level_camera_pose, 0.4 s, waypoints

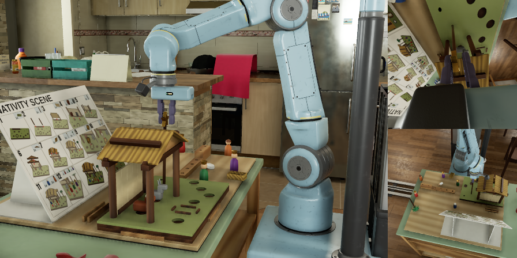R -78 228 1177, -1 100 -2, 95 0 -30, 17. Base. Camera 446, 0 21 98, 100 0 0
R480557544499600498595500470017 B500500500

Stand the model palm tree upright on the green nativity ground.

R480548546500600498595499469017
